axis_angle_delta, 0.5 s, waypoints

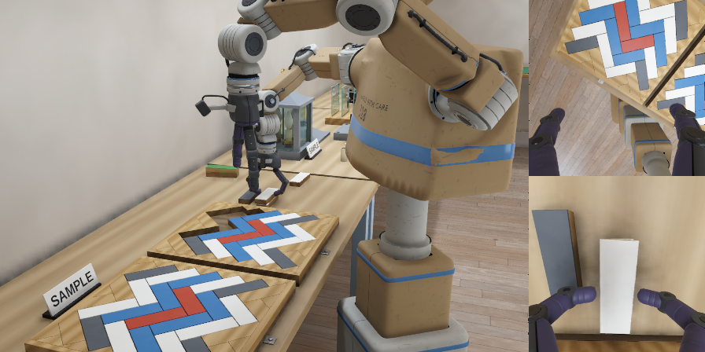R 216 -524 30, 0 0 -100, -81 59 0, 45, tips 0 -31 130, 0 31 131. L 442 166 330, 0 0 -100, 0 -100 0, 126, tips 0 75 146, 0 -74 147. Base. Camera 665 1171 638, -24 -92 -30, -97 25 -1

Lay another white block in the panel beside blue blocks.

right position: 0.0 0.0 0.0; gripper: 3.3; thumb: 0.0 0.6 -0.1; index: 0.0 -0.8 -0.1
left position: 0.0 0.0 0.0; rotation: 0.31 -0.95 0.07 0.1
base: 0.0 0.0 0.0
